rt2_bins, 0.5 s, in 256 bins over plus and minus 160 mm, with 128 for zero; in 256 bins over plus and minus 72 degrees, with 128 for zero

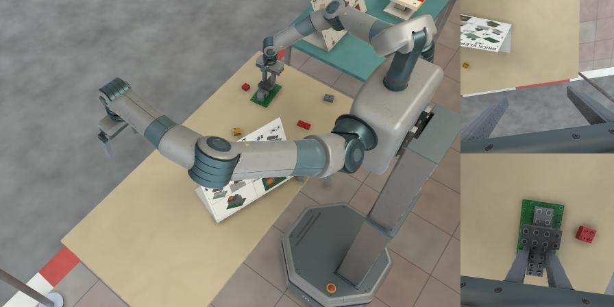R 687 -283 44, 0 0 -100, 99 11 0, 31. L 645 567 575, 21 0 -98, 0 100 0, 128. Base. Camera -126 924 1658, 37 -40 -84, -78 -63 -4

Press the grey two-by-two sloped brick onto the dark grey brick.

0 128 128 132 128 128 128 151 128 128 128 128 128 128 0 128 128 128
